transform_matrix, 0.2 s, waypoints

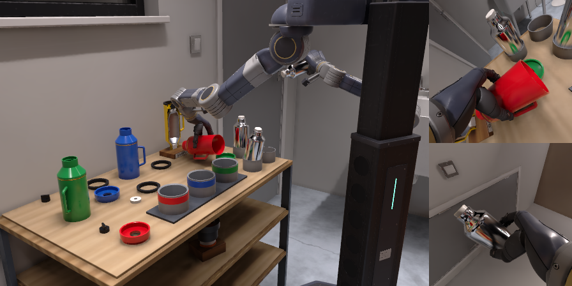R 504 -169 406, 86 -35 -36, 45 21 87, 63, tips 15 11 125, 24 89 126, 7 89 125, -11 43 56, -22 42 51. L 582 297 91, -5 4 -100, -46 89 5, 79, tips 15 3 125, 23 -91 125, 6 -92 125, -10 -41 58, -21 -40 53. Base. Camera -903 899 615, 87 -39 -31, -41 -91 -1
right matrix: 0.232 0.451 0.862 0.504 0.912 0.207 -0.353 -0.169 -0.337 0.868 -0.363 0.406; gripper: 0.063; thumb: 0.015 0.011 0.125; index: 0.024 0.089 0.126; middle: 0.007 0.089 0.125; ring: -0.011 0.043 0.056; little: -0.022 0.042 0.051
left matrix: -0.887 -0.460 -0.047 0.582 -0.462 0.886 0.036 0.297 0.025 0.053 -0.998 0.091; gripper: 0.079; thumb: 0.015 0.003 0.125; index: 0.023 -0.091 0.125; middle: 0.006 -0.092 0.125; ring: -0.010 -0.041 0.058; little: -0.021 -0.040 0.053
base: 0.000 0.000 0.000

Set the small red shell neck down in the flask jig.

right matrix: 0.234 0.447 0.863 0.503 0.911 0.208 -0.355 -0.169 -0.339 0.870 -0.359 0.407; gripper: 0.049; thumb: 0.020 0.062 0.106; index: 0.022 0.063 0.123; middle: 0.006 0.062 0.119; little: -0.021 0.041 0.051
left matrix: -0.816 -0.574 -0.077 0.559 -0.576 0.818 0.009 0.281 0.058 0.051 -0.997 0.173; gripper: 0.065; thumb: 0.017 -0.043 0.121; index: 0.022 -0.068 0.124; middle: 0.006 -0.070 0.122; ring: -0.010 -0.041 0.056; little: -0.021 -0.041 0.052
